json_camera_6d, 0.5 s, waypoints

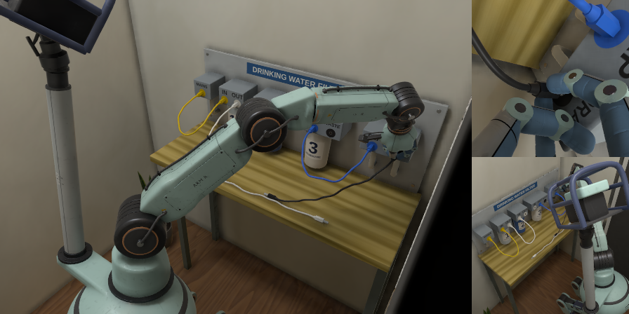R 467 -6 1068, 28 49 82, 49 -81 32, 18, tips 0 28 101, 11 -1 142, -12 -1 142. Base. Camera 821, -1 -81 -58
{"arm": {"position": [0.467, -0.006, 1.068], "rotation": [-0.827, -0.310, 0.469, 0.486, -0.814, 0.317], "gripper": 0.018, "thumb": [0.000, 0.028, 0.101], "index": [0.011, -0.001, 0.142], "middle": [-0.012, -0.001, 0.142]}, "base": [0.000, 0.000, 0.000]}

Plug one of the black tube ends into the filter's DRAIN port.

{"arm": {"position": [0.469, -0.008, 1.071], "rotation": [-0.827, -0.310, 0.469, 0.485, -0.815, 0.316], "gripper": 0.027, "thumb": [0.000, 0.028, 0.099], "index": [0.018, 0.003, 0.141], "middle": [-0.020, 0.003, 0.141]}, "base": [0.000, 0.000, 0.000]}
